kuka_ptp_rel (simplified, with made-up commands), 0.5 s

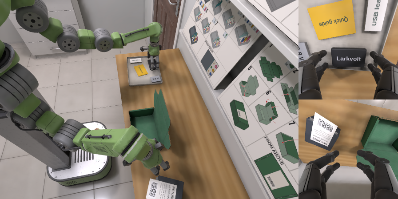R joints 34 -10 69 72 78 -148 -65, 503 -399 192, 40 7 -92, -17 98 0, 44, tips 18 -30 147, 18 30 147, -18 30 147, -18 -31 147. L joints 10 34 28 35 41 -120 -60, 641 300 32, 0 0 -100, 1 100 0, 108, tips 18 62 147, 18 -62 147, -18 -62 146, -18 62 147. Torso joints 643. Base. Camera 400 -594 862, 15 57 -81, 98 -20 4

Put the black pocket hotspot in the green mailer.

R: GRIP(43.3)
L: PTP_REL {A1 -0.01, A2 0.68, A3 -2.13, A4 -0.43, A5 -1.56, A6 2.81, A7 -1.55}
